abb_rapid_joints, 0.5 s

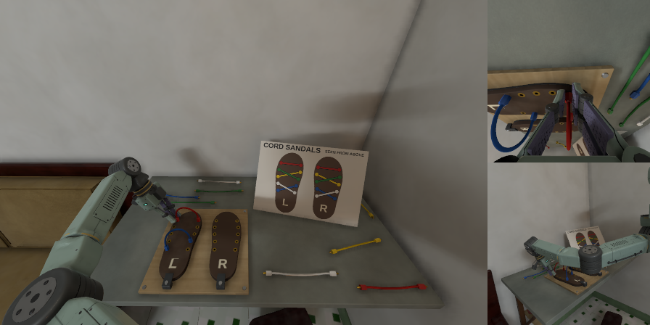R joints -75 81 78 67 75 100 -85, 703 315 49, 1 -45 -89, 100 1 0, 12. Torso joints 618. Base. Camera 245 6 609, 84 6 -54, 7 -100 0
MoveAbsJ [-74.7,81.4,78.3,67.2,75.4,100.3,-85.4], vmax, fine, tool0;
g_MoveTo 11.7;
Set_torso [618.4];
Set_base [0.0,0.0,0.0];

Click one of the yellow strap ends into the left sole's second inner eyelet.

MoveAbsJ [-74.7,81.6,78.2,67.3,75.3,100.4,-85.5], vmax, fine, tool0;
g_MoveTo 26.7;
Set_base [-0.2,0.0,0.0];
